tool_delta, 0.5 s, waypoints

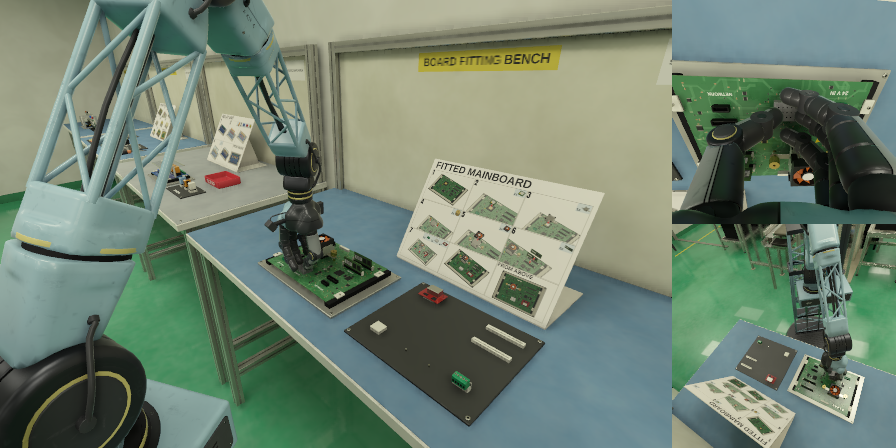R -105 478 838, -3 100 5, -64 -6 77, 15, tips 0 -13 175, 30 4 176, 0 25 180, -30 5 175. Base. Camera 527, -2 41 91, 100 5 0

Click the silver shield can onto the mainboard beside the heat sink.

R501501496500500500485t500508496i500502500m500487497r500502501 B500500500
